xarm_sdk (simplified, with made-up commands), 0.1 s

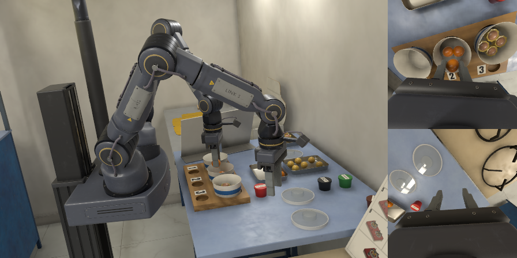R 502 -319 991, 1 1 -100, -50 -86 -1, 49. L 358 33 941, 0 0 -100, -22 -98 0, 31. Base. Camera 329 -1271 1472, -3 96 -29, 99 0 -11
right.set_servo_cartesian([501.9, -318.6, 991.5, -179.6, -0.1, -30.2])
right.set_gripper_position(381)
left.set_servo_cartesian([358.1, 33.3, 940.6, 179.7, 0.0, -12.5])
left.set_gripper_position(236)
base.move(0.0, 0.0, 0.0)

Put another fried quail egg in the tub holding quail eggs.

right.set_servo_cartesian([502.2, -318.8, 991.3, -179.6, -0.1, -30.2])
left.set_servo_cartesian([348.1, 35.9, 916.1, 179.8, 0.1, -10.0])
left.set_gripper_position(226)
base.move(0.1, -0.1, 0.0)
